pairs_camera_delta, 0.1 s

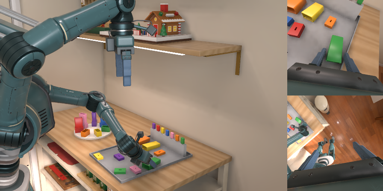R -59 -54 876, 1 96 28, 24 27 -93, 110. L 22 317 1418, 45 54 71, 76 18 -62, 58. Base. Camera 737, -1 -96 -28

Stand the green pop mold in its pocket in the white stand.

R: position x=+0 y=+0 z=+0 | L: position x=+0 y=+0 z=+0 rotation rx=-0.1 ry=-0.1 rz=+0.0 grip=-17
